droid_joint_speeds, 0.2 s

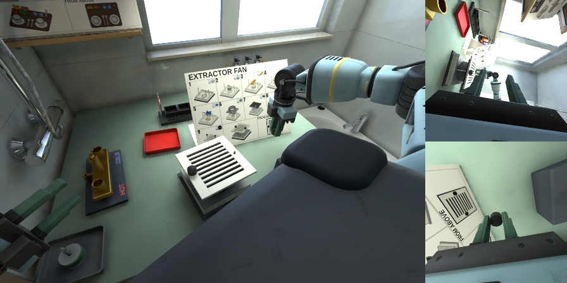R joints 119 83 -124 88 -87 75 -59, 379 -587 85, -1 0 -100, -89 45 1, 26. L joints 63 54 -74 124 -102 -1 -103, 423 41 230, 40 -92 1, 0 1 100, 45. Torso joints 506. Base. Head -39 43. Camera 92 -52 556, 57 -46 -69, -63 -78 0

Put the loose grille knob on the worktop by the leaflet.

[-0.49, -0.20, -0.12, -0.19, 0.08, -0.60, 1.07, 1.00, 0.01, 0.00, -0.01, 0.00, 0.00, -0.01, 0.00, 0.59, 0.000, 0.000, 0.000, 0.00, 0.00, 0.00]
